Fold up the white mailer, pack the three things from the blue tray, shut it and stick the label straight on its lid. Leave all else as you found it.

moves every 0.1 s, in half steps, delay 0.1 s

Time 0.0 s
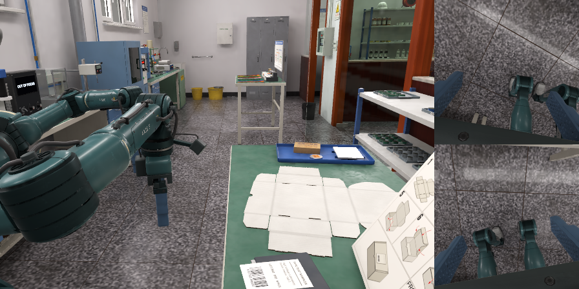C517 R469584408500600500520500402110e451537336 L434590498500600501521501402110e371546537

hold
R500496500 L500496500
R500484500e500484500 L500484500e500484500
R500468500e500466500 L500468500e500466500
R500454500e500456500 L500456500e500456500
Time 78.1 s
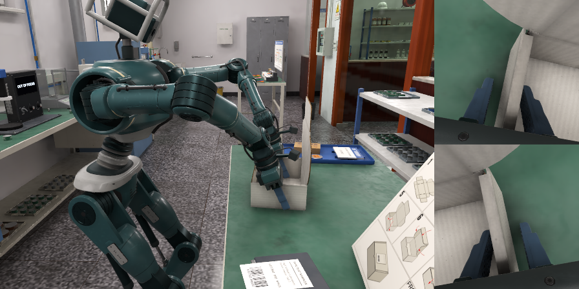C517 R548614471541591492482500402035e487525424 L561613529541591492481500402036e518525595

R471424501505500515500 L471412506503500514500
R463398503505502519500 L466396510505502519500e482442526
R458394500505510519500 L473402525506510520540e477446533
R450414490507526516500 L487424560511526521540e473464551
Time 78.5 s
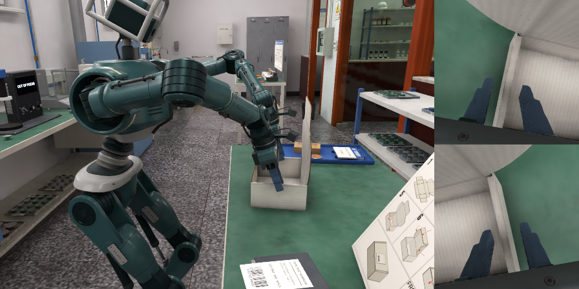C517 R542597471531595495481501402035e482517420 L555595531531595494480501402036e516516599

R441436482508544514500 L498444591516542519540
R436456475510556513500 L508460613519554519540
R432464472512564512500 L514468626522560518540
R431468471511566509500e457478471 L515472632522562518532e464502562
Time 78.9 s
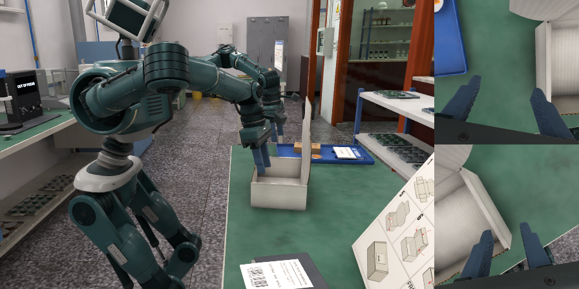C517 R529584466520598493449504414035e474509414 L555583551517599498449507414070e509511613

R431468471511566509500e452478471 L514470633522562518500e465498553
R431468471510566511500 L514470633520560517500e468500544
R431468471510566511500 L516470634520562517500e472502537
R432468472510566511500 L516470634522562518500e474500531
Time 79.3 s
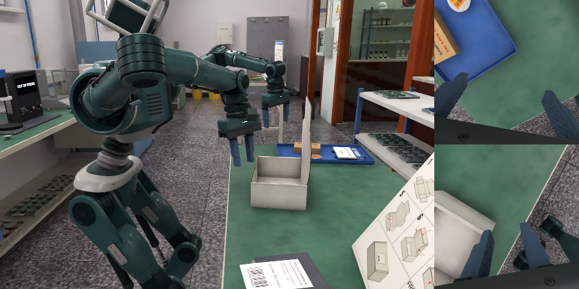C517 R514576460510599493414506449035e464505408 L558577580506599509415509447098e501512625

R431468474511566509500 L516468634523562516500e477500526
R431468474511564509500 L519468634523562516500e479500522
R443472479510554511500 L516474615519552514500e482498517
R470484488505530508500 L508486564511528509500
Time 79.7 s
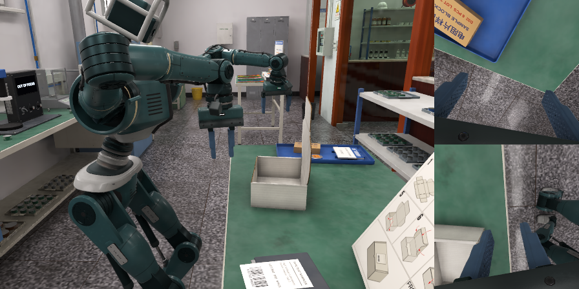C517 R500569455502600499400502494035e451504400 L561570608500597523400502491098e496512631

R491496495501510503500 L504496521
hold
hold
hold
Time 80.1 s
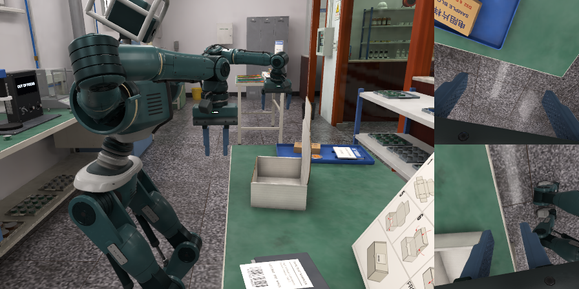C517 R497568454500600500400500503035e447505398 L562569613499597526400499499098e495512632

hold
R500500500 L499500502
L499500502
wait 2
B503500499
B513502492
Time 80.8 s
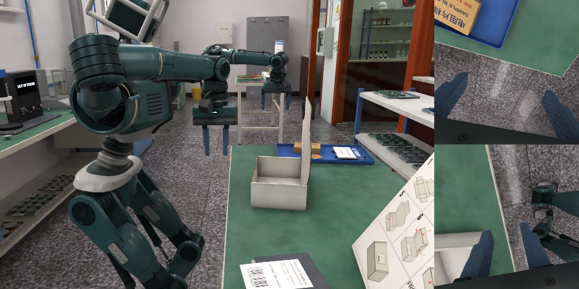C517 R497568454500600500400500503035e447505398 L562569614499597526400500499098e495512632

B527505483
L506504499500500500500 B542507474
B551507469
B553507467
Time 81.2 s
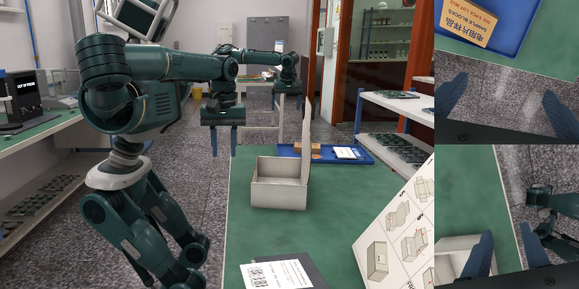C517 R504568450500600500400500507035e452505397 L576569607501597526400500503098e510512629

B548507469
L497498501 B539506475
B524504485
hold
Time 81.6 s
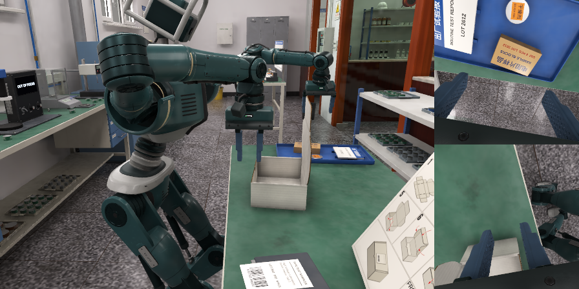C517 R519568441500600500401500516035e461505393 L605569591503597526401500513098e540512619

hold
hold
hold
hold
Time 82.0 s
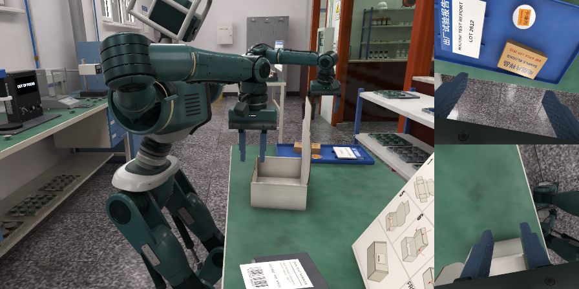C517 R520568441500600500401500517035e462505393 L606569590503597526401500513098e543512618

hold
hold
B502503499
B505511498
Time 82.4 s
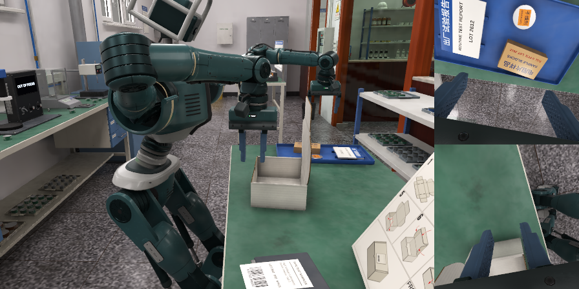C517 R520568441500600500401500517035e462505393 L607569589503597526401500513098e543512618

B509518497
B512521497
B510518497
B505510498
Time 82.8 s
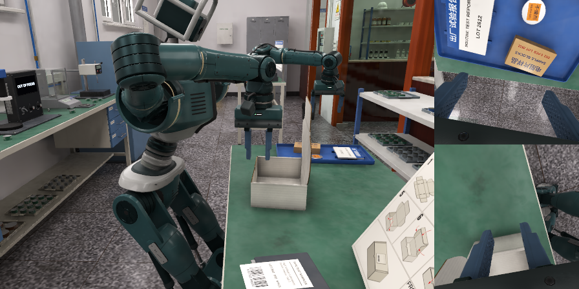C517 R525568445500600500402500518035e466505398 L612569594504597526401500514098e549512622

hold
hold
hold
hold
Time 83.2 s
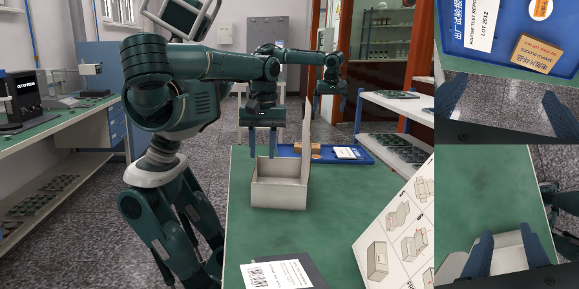C517 R526568447500600500402500518035e468505400 L615569595504597526401500514098e551512624

hold
hold
L493510503498484499500
L486522508495470497500
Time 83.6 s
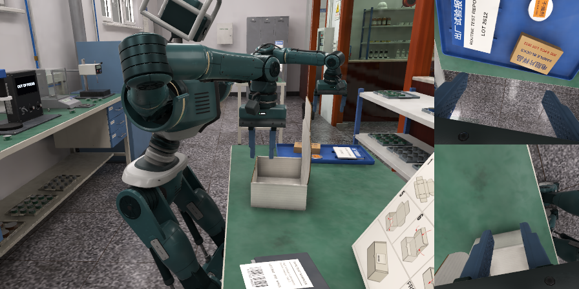C517 R526568447500600500402500518035e468505400 L615569595503597526401500513098e551512624

L483528508493464496500
L483526508493464496500
L483524508495464497500
L485526509495464497500
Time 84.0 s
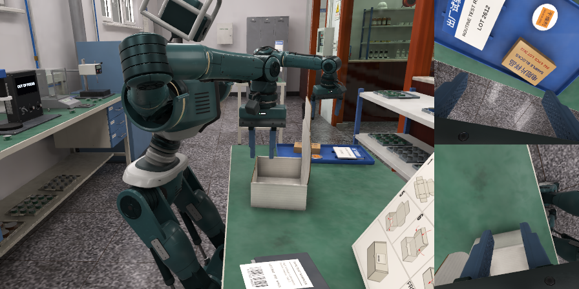C517 R526568447500600500402500518035e468505400 L611575597500598521401503486098e550515627

L486526508493464496500
L484526507493462496500
L484524507493464496500
L484524507495464497500
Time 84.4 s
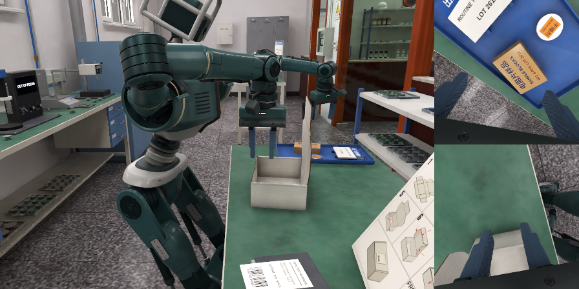C517 R526568447500600500402500518035e468505400 L608580598498599517409505459098e547518631

L485526509494464499500
L485526509492464498500
L486524508493464496500
L486524508495464497500
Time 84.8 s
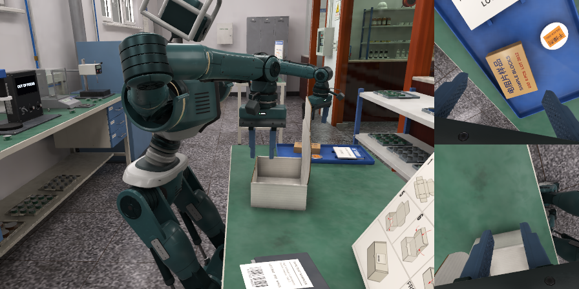C517 R526568447500600500402500518035e468505400 L604586600497599511423504436098e544521634

L486526508495464497500
L484526507493464496500
L486524508493464496500
L486524508493464496500
